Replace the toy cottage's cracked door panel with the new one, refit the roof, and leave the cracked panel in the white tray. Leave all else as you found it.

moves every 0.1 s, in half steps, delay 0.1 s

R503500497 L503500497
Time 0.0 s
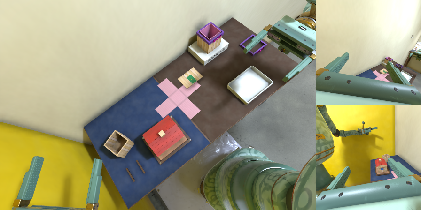C567 R551605312423507436436500577110e648575301 L443578255504507600599511495110e495563148

B501495503
B502484511
B505470521
R508500502 B507460529
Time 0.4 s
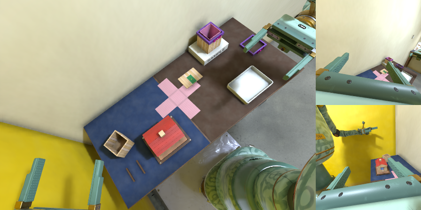C567 R552605314424507435435500576110e649575304 L444579254502507600599511497110e498563149

B508457531
B506460529
B504471521
B501486510
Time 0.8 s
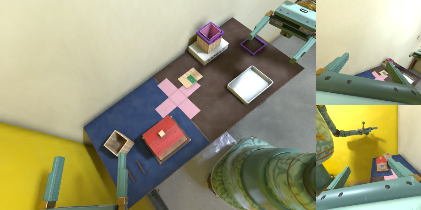C567 R558605324430507429429499570110e653575322 L456578256494507600599512505110e516563155

hold
hold
hold
hold
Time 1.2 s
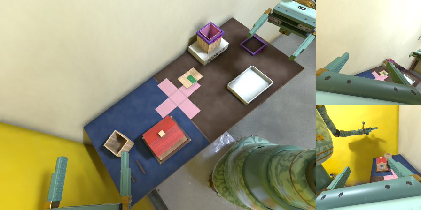C567 R557605325431507428428500569110e653575326 L456578256493507600599511506110e519563157

R506502502
hold
hold
hold
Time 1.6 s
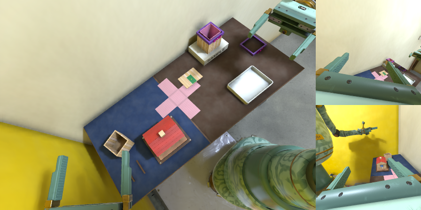C567 R557605325431507428428500569110e653575326 L456578257493507599599511506110e519563157

hold
hold
R487498488502502499500 L506506495499494498500
R467496476506502495500 L510512493495488496500
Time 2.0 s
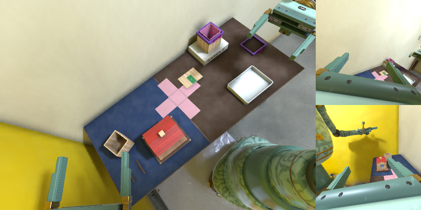C567 R556605325430507429428499570110e653575326 L457578257492508599599511507110e519563156

R443492460509504490500 L518522489492480491500
R425490449510504486500 L525528486491474489500
R412490443512506487500 L530532484489468488500
R409490442513506485500 L532532484489466488500
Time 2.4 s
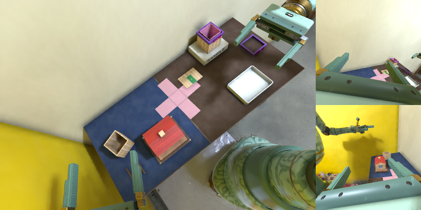C567 R542603316430518431430500572110e646577324 L461583255475516596597505524110e528562151

R409490442513506485500 L530532484489466488500
R409488442515506486491e427506493 L530530484489468488500
R411488442515508486500e422502490 L530530484489468488500
R409488442513508485484e417496492 L530532482489468486500
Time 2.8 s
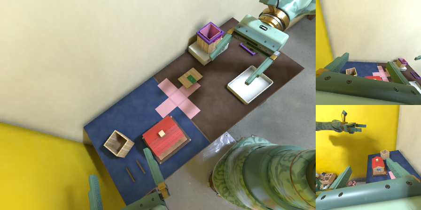C567 R525601306429529436433501574101e637578323 L467588253458525587590501544110e528554144

R409490442513506485500e410490492 L530536475489466488500
R411492442513506483483e405486491 L530536475487466488500
R412490443515506484500e404480486 L531532478487468488500
R415488442515506486484 L533532479487468488500
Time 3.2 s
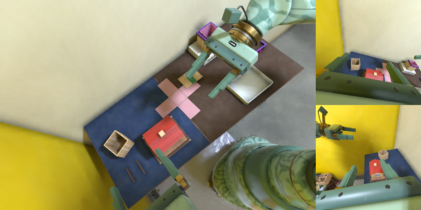C567 R506599295431542442436501577068e620578320 L473595250441536572577498564110e516544142

R414490444513506485500 L533534479487466488500
R420490447513506485494 L535532481487468488500
R438492457510506488500 L533530480489470488500
R459496469509504492500 L530528482489472488500
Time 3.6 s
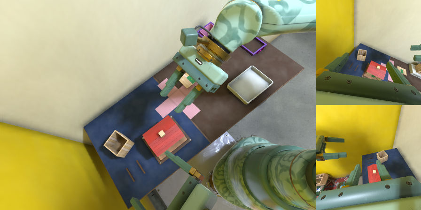C567 R489596285433554448439500579046e601572315 L480601246430548553560499580110e522553145

R482500484 L525520486492478491500
L517514491495486494500
L509508492499492498500
hold
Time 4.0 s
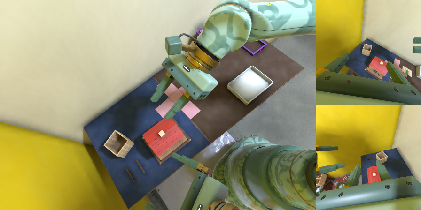C567 R485596283434557451440500580046e594569313 L485604245426554540548500588110e532562149

R499502496
hold
L499504496
hold
hold
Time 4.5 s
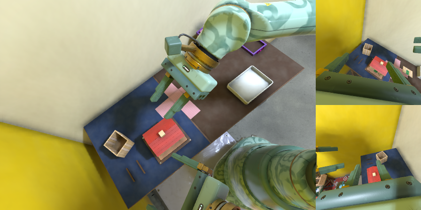C567 R485596283434557451440500580046e594569313 L485604245426554540548500588110e532562149

R504502495 L500504494
R504502493 L499504489
R502502492
hold
L499504496
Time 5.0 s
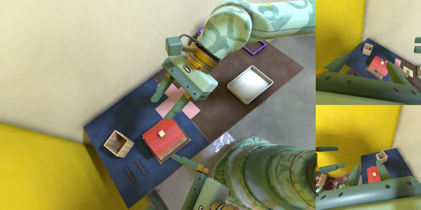C567 R485596282434557451440500580046e595569313 L485605244426554540548500588110e532561148

hold
hold
R501508496 L499508496
R501520496e494506519 L499520496e490528514
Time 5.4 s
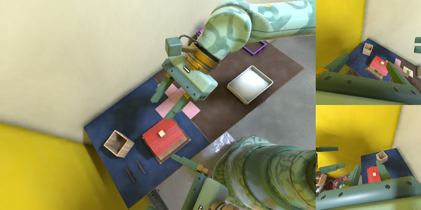C567 R485596282434557451440500580046e594569313 L484605244426554540548500588110e532561148

R501534496e493518529 L501536496e488542513
R501546498e493528531 L501548496e492554512
R501552496e493530525 L499554496e496556513
R501556496e494532521 L500558494e496556513
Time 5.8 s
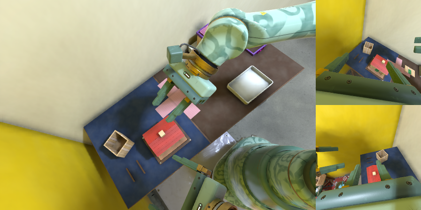C567 R485604282434557451440500580046e594575318 L484613244426554540548500588110e531569149

R501550496e495534517 L500552494500500500500e494556513
R501544496e495536515 L499546496e494554513
R503544497e495536515 L501546496e494554513
R501542496e494536515 L501546496e494552513
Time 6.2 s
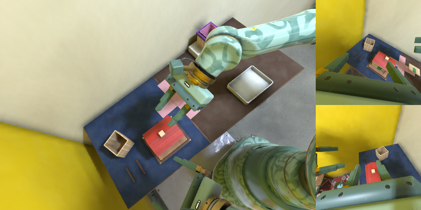C567 R485615282434557451440500580046e594583321 L484623244426554540548500588110e531578149

R501542496500500500500e494536515 L501544496e494552513
R501546496e494536513 L499546496e497552512
R501544496e494536513 L499546496e497552512
R501542496e494536515 L499544496e497552512
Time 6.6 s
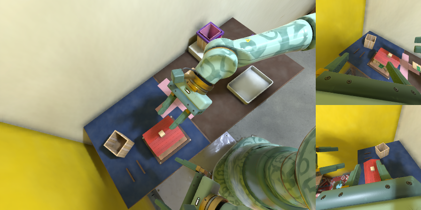C567 R485624282434557451440500580046e593591323 L484632244426554540548500588110e531586149

R501542496e493538517 L501544496e495552511
R501544496e493538517 L501544496e495552511
R501538496e492536519 L499540496e495550511
R501528496e494528521 L499530496e495544509
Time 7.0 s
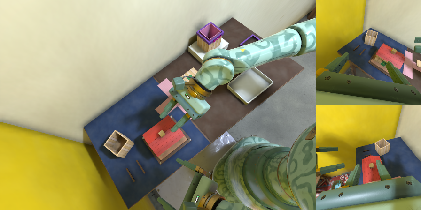C567 R485631282434557451440500580046e592597326 L485640244426555540548500588110e531593149

Re495512517 Le497530510
L501506496
hold
hold
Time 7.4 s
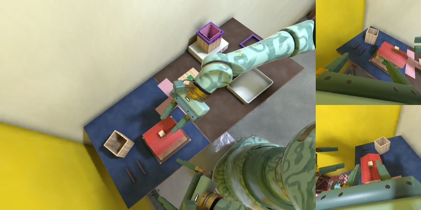C567 R485635282434557451440500580046e591601329 L484643244426554540548500588110e531597149

hold
R496512493
R491524489
R482542482
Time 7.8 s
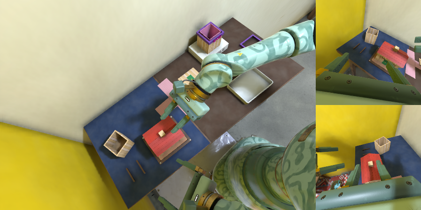C567 R485635282434557451440500580046e591601328 L484643244426554540548500588110e531597149

R473554478
R472554475502500499500
R475542478
R484526483
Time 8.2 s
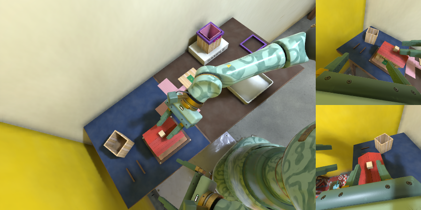C567 R479645279434557451440500580046e586602320 L484643244426554540548500588110e531597149

R493514490
R498506493
hold
hold
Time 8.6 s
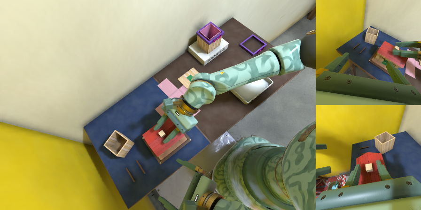C567 R477649277434557451440500580046e583601316 L484643244426554540548500588110e531597149

R503500497500500500460
R503500497500500500460
R503500497500500500460
R503502497500500500483
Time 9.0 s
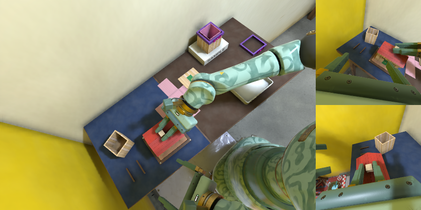C567 R476648277434557451440500580017e583601316 L484643244426554540548500588110e531597149

hold
hold
R503492497
R505482497
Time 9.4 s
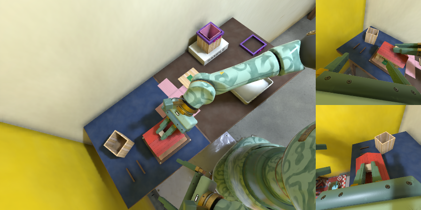C567 R477649277434557451440500580017e583601316 L484643244426554540548500588110e531597149

R515470500
R531466507
R561474520
R587486530
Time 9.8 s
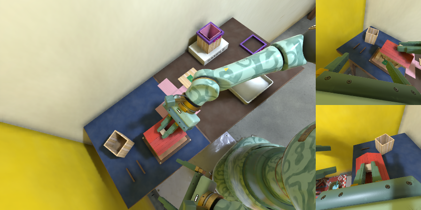C567 R479643278434557451440500580017e586601321 L484643244426554540548500588110e531597149

R604494535
R608498536
R604506535
R599516531
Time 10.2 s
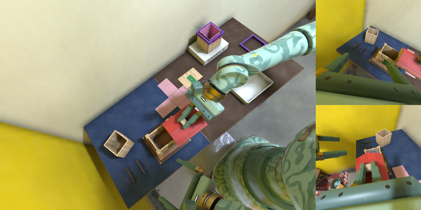C567 R502641286434557451440500580017e609606336 L484643244426554540548500588110e531597149

R584536525
R567556520
R548578514502500499500
R536590511
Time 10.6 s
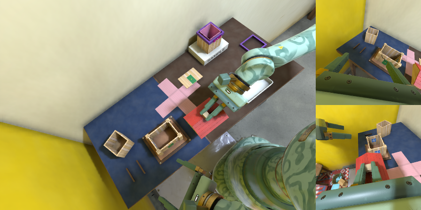C567 R518649292434557451440500580017e624608339 L484643244426554540548500588110e531597149

R524582505
R516566503
R509542498500500500500
R503522497500500500529
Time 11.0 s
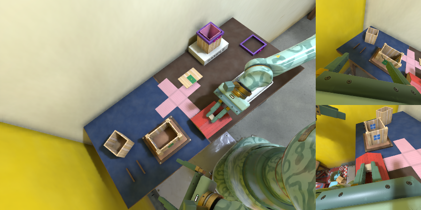C567 R522665293434557451440500580017e626611336 L484643244426554540548500588110e531597149

R501510496
hold
hold
hold
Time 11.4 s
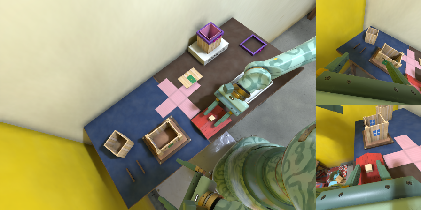C567 R522667294434557451440500580046e625611335 L484643244426554540548500588110e531597149

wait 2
R496484491
R489468486
R477448479
R465438471500500500495
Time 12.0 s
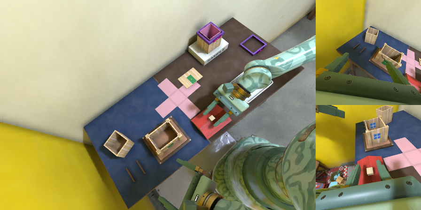C567 R521663292434557451440500580046e625611336 L484643244426554540548500588110e531597149

R447440461
R430456454501500498494
R415470450
R409480446500500500495
